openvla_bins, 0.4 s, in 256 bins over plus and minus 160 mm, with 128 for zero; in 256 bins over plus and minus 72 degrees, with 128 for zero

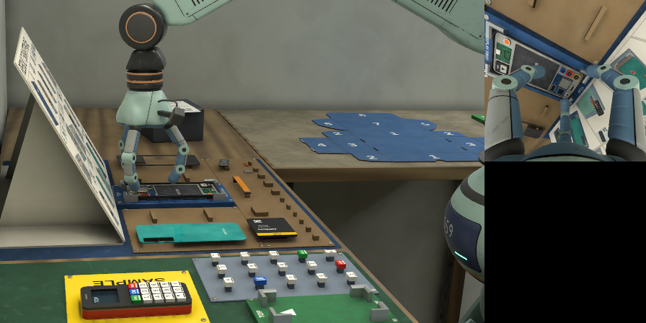R -162 25 1364, -1 97 22, -98 3 -19, 73, tips 0 -43 146, 39 22 146, -39 22 147. Base. Camera 435, 6 -96 -26

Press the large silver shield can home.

143 129 113 121 126 120 134 128 127 129 128 128 128 128 128 128 128 128 128
